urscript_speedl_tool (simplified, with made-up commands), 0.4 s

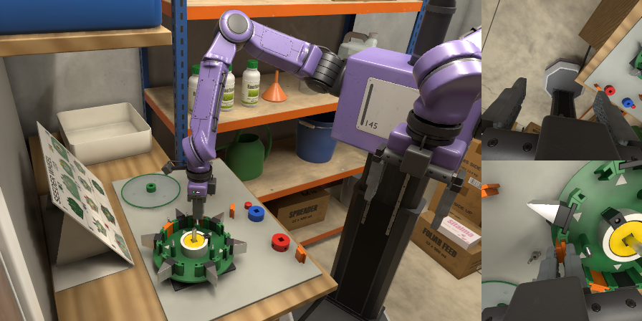R -74 677 816, 0 100 0, -3 0 -100, 13. L 283 348 467, 0 100 0, -79 0 61, 94. Base. Camera 770, 4 52 85, 100 -7 0

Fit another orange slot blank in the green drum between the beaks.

right: speedl(in_tool([0.000, 0.001, 0.001, 0.02, 0.00, 0.00]), a=5)
right: rq_move(193)
left: speedl(in_tool([0.000, 0.000, 0.000, 0.00, 0.00, 0.00]), a=5)
left: rq_move(0)
set_base([0.000, 0.000, 0.000])
